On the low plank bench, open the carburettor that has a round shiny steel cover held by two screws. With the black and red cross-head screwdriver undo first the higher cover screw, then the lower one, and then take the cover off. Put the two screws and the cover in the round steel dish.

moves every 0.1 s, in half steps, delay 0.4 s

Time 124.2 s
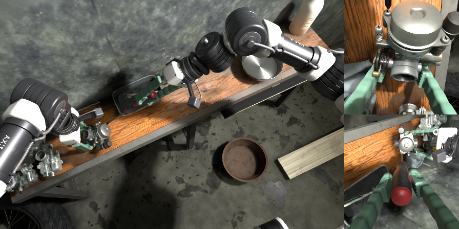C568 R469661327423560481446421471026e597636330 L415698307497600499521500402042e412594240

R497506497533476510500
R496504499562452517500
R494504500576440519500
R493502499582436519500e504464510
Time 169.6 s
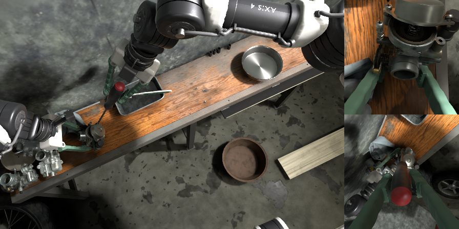C568 R453644323446583486580545461026e567584319 L415699307534594507521500402042e404600233

R503504503443588486500
R500500503443588483500e494516500
R500500500443586483500 L501508499
R501500501445584485500
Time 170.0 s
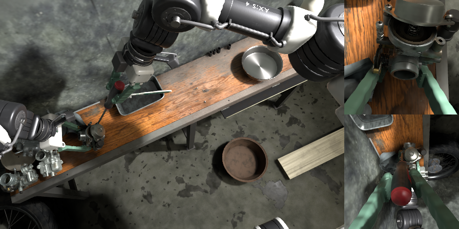C568 R453644324446583485530502405026e564590319 L415699307534594507521500402042e404600233

R501502501446582486500
R500502497448582485500
R501504499453572487500
R500502500473542493500
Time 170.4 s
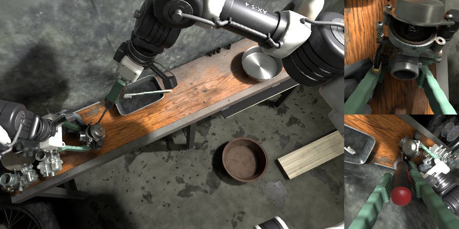C568 R453644324446583486464462415026e563595319 L415699307534594507521500402042e404601232

hold
L501508499
R499500501500500500500
hold
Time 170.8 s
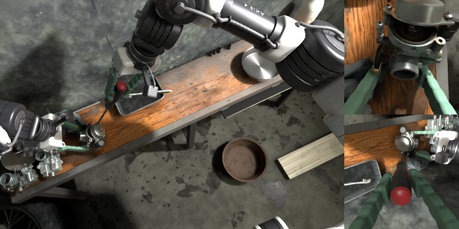C568 R454645324446583486425445464026e561600319 L415699307534594507521500402042e404601232

R497502500
R497504500
R496506501
R496506501e500496500
R496506499
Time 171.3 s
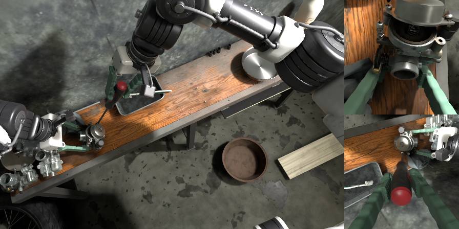C568 R454645324446583486424445467026e561600319 L415699307534594507521500402042e404601232

R496504499507490501500
R496506499528458508500
R494504500547428513500
R493504501554416514500
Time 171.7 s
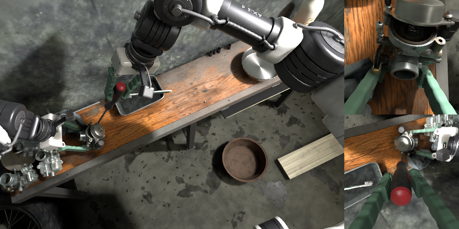C568 R453646324446583485424445467026e561600318 L415699307534594507521500402042e404601232

R494504500555414515500
R497504497557414517500e513480507
R496506499557412517500
R494504497558412515500
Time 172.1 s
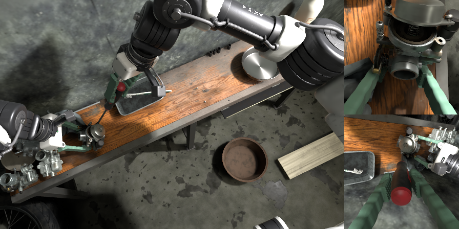C568 R453646324446583486447453429026e561598319 L415699307534594507521500402042e404601232

R494504497558412515500
R494504497558410515500
R496504499558410515500
R497506497559410517500e511468497
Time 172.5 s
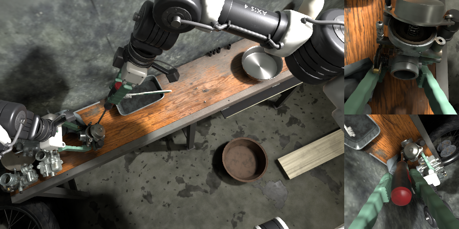C568 R452646324446583485501483401026e563593319 L415699307534594508522500402042e404600232

R499506496559410517500 Le500508500
R497506497559410517500
R496506499558410515500 L501508499
R496506499558410515500e507464490
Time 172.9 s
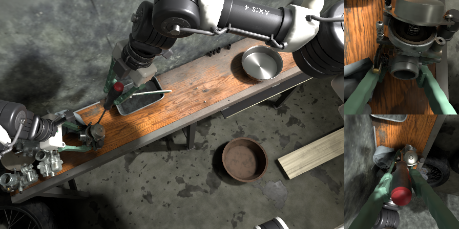C568 R452645324446583485567532433026e565588318 L415699307534594507522500402042e404600232

R499506496559412517500
R499508496559412517500
R497506500558410515500
R499508499559410517500
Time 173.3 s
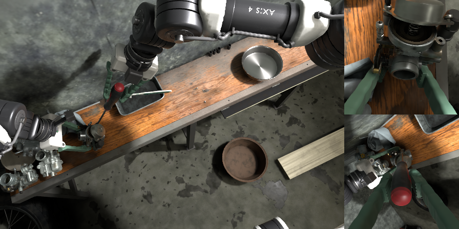C568 R452645323446583485583555509026e567582318 L415699307534594507522500402042e404601232

R499506499559410517500
R496506501558410515500
R497506500558412515500 L501508499
R499506499555418515500
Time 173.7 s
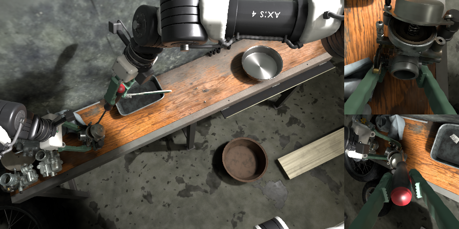C568 R453646323446583485545543578026e569574316 L415699307534594507522500402042e404602232

R499508501548426514500
R496506501545430511500 L501508499
R494504500545432511500e493496493
R497506500544434513500
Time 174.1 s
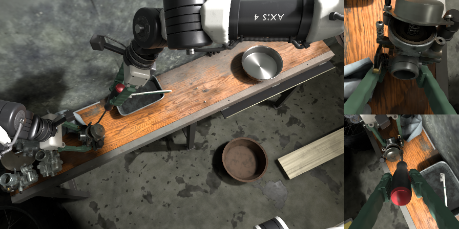C568 R453646323446583485487509599026e569568313 L415699307534594507522500402042e404602232

R499506504530452510500e500504503
R500502503513480504500 L503508500
R499498499e501508507
R500498500e501508507
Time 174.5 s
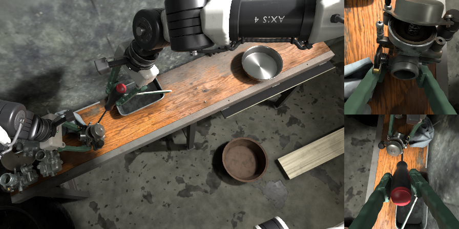C568 R453646323446583486435469569026e569564310 L415699307534594508522500402042e404602232

R501498501e501508507
R501496501e501504504
Re499504501
hold
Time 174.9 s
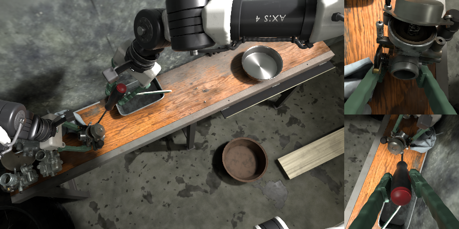C568 R453646323446583486426461555026e569565311 L415699307534594507521500402042e404601232

hold
R501498501e499506504
R503496503e501508507
R508488503e509500506
R514482503e516496507
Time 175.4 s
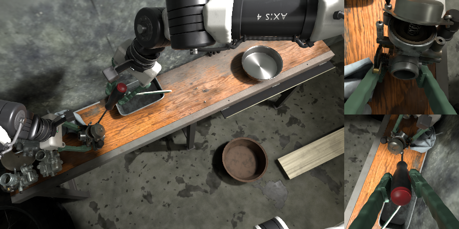C568 R454646323446583486426461555026e570566312 L415699307534594507521500402042e404601232

R524482507494502503500e530502518
R534492511489502506500e548520537
R547508510483506511500e571552559
R554526511477508514500e589568566
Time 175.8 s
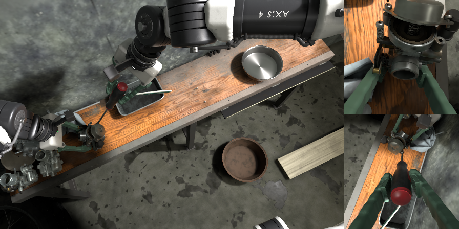C568 R455644324446583486426461555026e571567313 L415699307534594507521500402042e404601232

R557536514475508517500
R557538511472510517500
R555544510470510519500
R552552510470510519500
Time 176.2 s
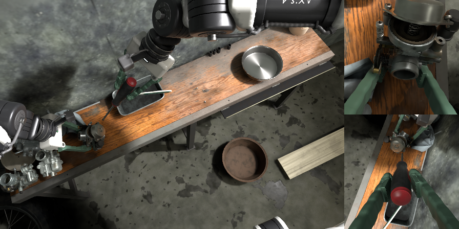C568 R462643325442579482430462560026e582571321 L415699307534594507521500402042e404601232

R541564504470510519500
R530574496473510519500
R520586491473510519500 L500508500
R514594489473510519500
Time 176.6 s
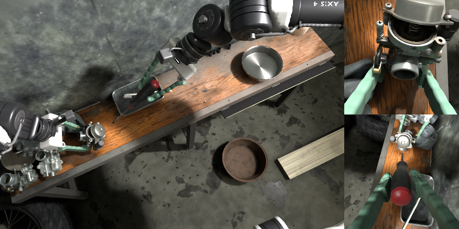C568 R474651328430566472440467572026e603588332 L415699307534594507521500402042e404602232

R510592490475510517500
R507578493480508514500
R504560496487506510500
R501542499493504504500e501532493
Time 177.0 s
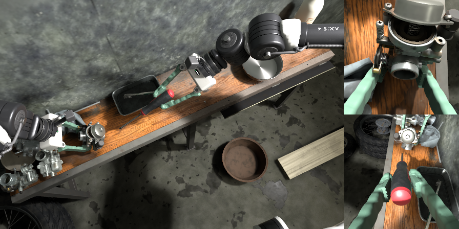C568 R481664327421551467449474582026e617610336 L415699307534594507521500402042e404602232

R500532503e492514497
R500526506
R501528507
R504530507
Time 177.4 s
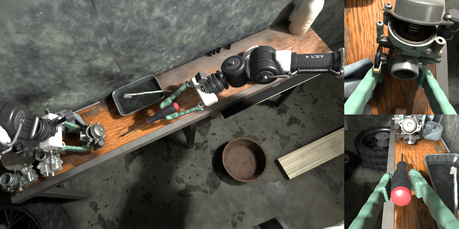C568 R484684325413535465457483589026e622630333 L415699307534594507521500402042e404602232

R504530507
R503528506
R501526504
R500524506
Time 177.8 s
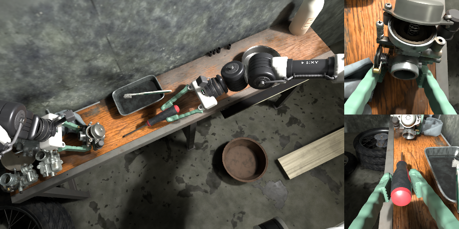C568 R484690326412533464458484589026e621633333 L415699307534594507521500402042e404601232

R500520506
R501514504
R501508501
hold
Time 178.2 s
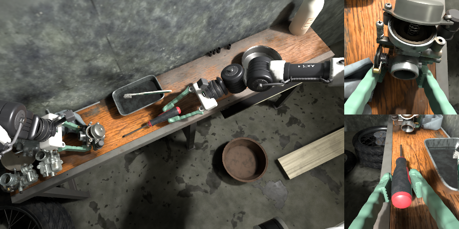C568 R485696327412533465458484589026e620636332 L415699307534594507521500402042e404601232

hold
R499506501
R499510501500500497514
hold
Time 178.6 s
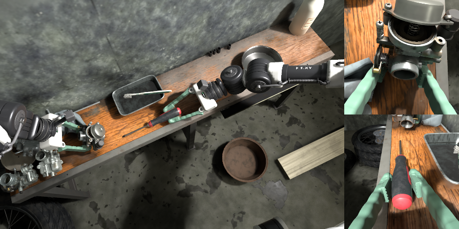C568 R485698328412533465458484589026e619638332 L415699307534594507521500402042e404601232

hold
hold
R501512496
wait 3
R503508494
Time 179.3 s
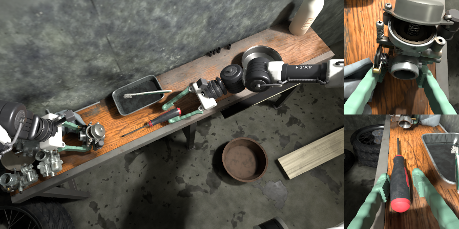C568 R484698329412533465458484589039e619638332 L415699307534594507521500402042e404602232

R503502494
R504486493
R504468496500500500525
R499452499497502500500
